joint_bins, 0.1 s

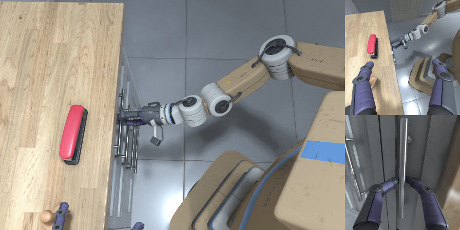R joints 54 11 -94 78 16 -29 62, 532 71 792, 72 60 -34, 27 20 94, 0, tips 0 -7 146, 0 7 147. L joints 13 140 -21 129 12 42 -166, 329 270 1082, 30 -70 -65, -91 -42 3, 126, tips 0 75 146, 0 -74 147. Torso joints 421. Camera 212 184 1718, 21 -24 -95, -78 -63 -1

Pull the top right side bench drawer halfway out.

127 130 128 131 129 127 127 0 128 136 125 128 117 123 128 128 128 128 128 128 128 255 128 128 128 128 128 128 128
